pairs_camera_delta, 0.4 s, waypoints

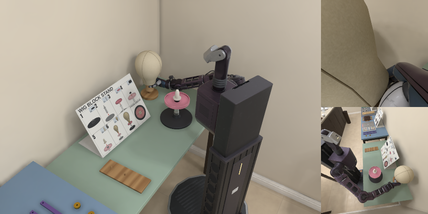R -79 -149 2060, -91 34 -22, -39 -58 71, 40, tips 13 13 104, 16 65 105, 3 66 105, -11 68 102, -24 67 91. Base. Camera 1288, 0 -77 -64

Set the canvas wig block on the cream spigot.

position x=+0 y=-67 z=-55 rotation rx=+0.4 ry=+0.4 rz=+0.2 grip=-14 thumb thumb_x=+4 thumb_y=+43 thumb_z=-18 index index_x=+1 index_y=-27 index_z=-9 middle middle_x=+1 middle_y=-17 middle_z=-5 ring ring_x=+1 ring_y=-6 ring_z=-1 little little_x=+1 little_y=-4 little_z=+0 | base forward=+0 left=+0 turn_left=+0.0
